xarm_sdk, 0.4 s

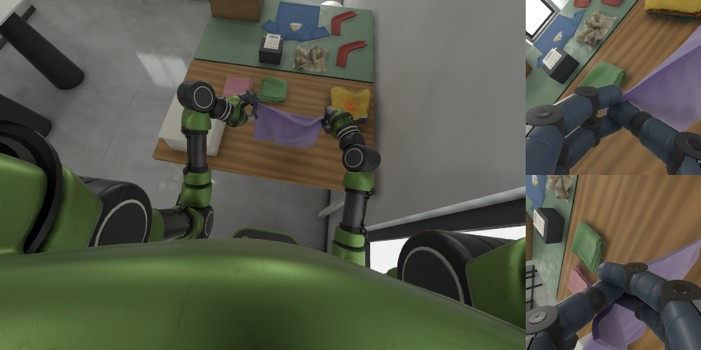R 557 -144 270, 70 20 -69, -60 -38 -71, 0, tips 0 0 142, 12 -3 143, -12 5 147. L 557 109 305, 78 -36 -51, -62 -53 -57, 0, tips 0 7 145, 12 -2 147, -12 2 146. Base. Camera 88 8 871, 35 5 -93, 15 -99 0
right.set_servo_cartesian([557.5, -144.2, 269.8, -134.3, -8.5, -66.1])
right.set_gripper_position(0)
right.move_thumb(0.0, 0.1, 142.3)
right.move_index(11.5, -2.7, 143.5)
right.move_middle(-11.5, 5.4, 147.3)
left.set_servo_cartesian([557.4, 109.4, 305.4, -131.6, -40.1, -85.3])
left.set_gripper_position(0)
left.move_thumb(0.0, 6.6, 144.6)
left.move_index(11.5, -2.1, 146.6)
left.move_middle(-11.5, 1.5, 145.7)
base.move(0.0, 0.0, 0.0)

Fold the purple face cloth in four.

right.set_servo_cartesian([578.0, -146.2, 238.4, -134.3, -8.5, -66.1])
right.move_thumb(0.0, 24.3, 124.8)
right.move_index(11.5, -19.8, 132.8)
right.move_middle(-11.5, -21.0, 131.9)
left.set_servo_cartesian([577.4, 110.4, 274.3, -132.7, -39.6, -84.6])
left.set_gripper_position(4)
left.move_thumb(0.0, -23.1, 124.8)
left.move_index(11.5, 23.1, 131.9)
left.move_middle(-11.5, 24.2, 130.9)
base.move(-0.1, 0.0, 0.0)
